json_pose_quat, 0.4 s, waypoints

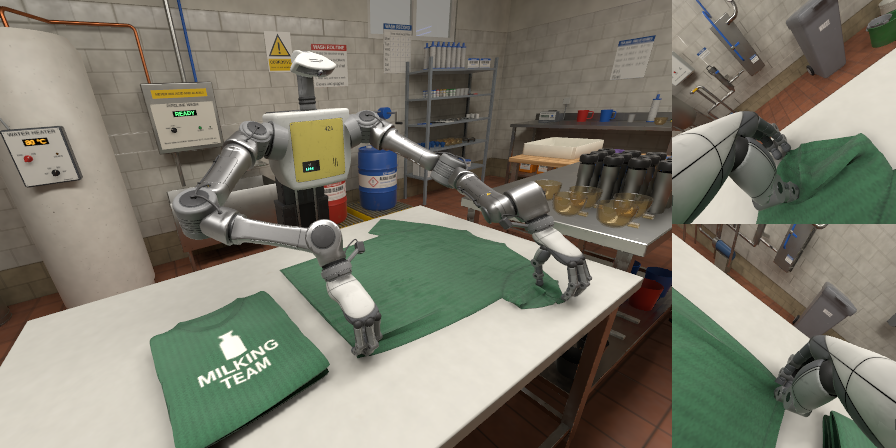R 745 -243 841, 0 0 -100, 100 1 0, 0, tips 18 47 132, 24 63 136, 7 61 135, -11 56 131. L 860 255 844, 1 0 -100, -100 -2 -1, 47, tips 13 -20 134, 27 -84 136, 6 -81 135, -11 -85 132. Base. Camera 1156 -512 1308, -82 44 -37, 50 86 -7
{"right": {"position": [0.745, -0.243, 0.841], "rotation": [0.002, 0.702, 0.712, -0.001], "gripper": 0.000, "thumb": [0.018, 0.047, 0.132], "index": [0.024, 0.063, 0.136], "middle": [0.007, 0.061, 0.135], "ring": [-0.011, 0.056, 0.131]}, "left": {"position": [0.860, 0.255, 0.844], "rotation": [0.003, -0.713, 0.701, -0.002], "gripper": 0.047, "thumb": [0.013, -0.020, 0.134], "index": [0.027, -0.084, 0.136], "middle": [0.006, -0.081, 0.135], "ring": [-0.011, -0.085, 0.132]}, "base": [0.000, 0.000, 0.000]}

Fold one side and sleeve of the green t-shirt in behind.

{"right": {"position": [0.743, -0.242, 0.848], "rotation": [0.002, 0.701, 0.713, 0.001], "thumb": [0.021, 0.075, 0.118], "index": [0.022, 0.042, 0.126], "middle": [0.006, 0.050, 0.130]}, "left": {"position": [0.862, 0.255, 0.851], "gripper": 0.054, "thumb": [0.013, -0.016, 0.134], "index": [0.024, -0.086, 0.135], "middle": [0.006, -0.086, 0.135], "ring": [-0.011, -0.086, 0.132]}}
